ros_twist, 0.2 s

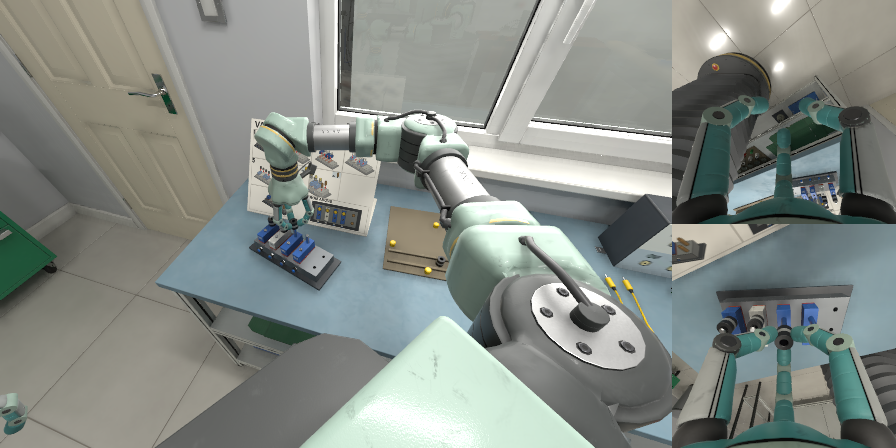R 543 -258 902, 0 0 -100, -97 23 0, 18, tips 0 -17 146, 15 9 146, -14 8 146. L 391 291 959, -1 1 -100, 86 51 0, 41, tips 0 28 146, 25 -14 147, -25 -15 147. Base. Head -38 46. Camera 90 -49 1394, 55 -43 -72, -61 -79 0

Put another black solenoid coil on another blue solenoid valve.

right_twist: {linear: {x: -0.001, y: -0.008, z: -0.002}, angular: {x: 0.00, y: 0.00, z: 0.00}}
right_gripper: {position: 0.003}
right_thumb: {thumb_x: 0.000, thumb_y: 0.000, thumb_z: 0.000}
right_index: {index_x: 0.000, index_y: 0.000, index_z: 0.000}
right_middle: {middle_x: 0.000, middle_y: 0.000, middle_z: 0.000}
left_twist: {linear: {x: 0.000, y: 0.000, z: 0.000}, angular: {x: 0.00, y: 0.00, z: 0.00}}
left_gripper: {position: 0.042}
left_thumb: {thumb_x: 0.000, thumb_y: 0.000, thumb_z: 0.000}
left_index: {index_x: 0.000, index_y: 0.000, index_z: 0.000}
left_middle: {middle_x: 0.000, middle_y: 0.000, middle_z: 0.000}
cmd_vel: {linear: {x: 0.000, y: 0.000}, angular: {z: 0.00}}
head: {pan: 0.00, tilt: 0.00}
